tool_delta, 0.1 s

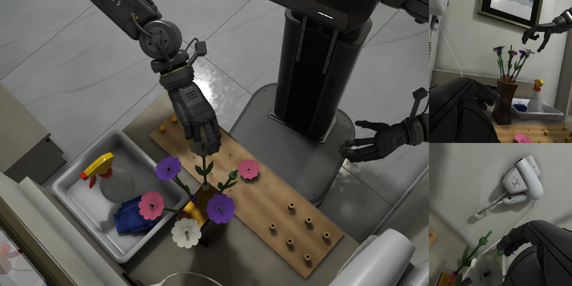R -74 810 347, -1 92 -39, 59 -31 -75, 57, tips 13 6 105, 18 75 106, 3 75 105, -8 34 55, -18 33 50. L 254 987 420, -82 47 33, 53 40 75, 81, tips 13 11 103, 17 -89 104, 3 -90 106, -11 -90 102, -24 -88 86. Base. Camera 1912, -6 92 38, 100 6 0

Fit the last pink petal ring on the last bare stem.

R518516487503502501510t499494500i501504499m502504500r500500499l500500500 L500500500t500501500i500500500m500500500l500500500 B500500500
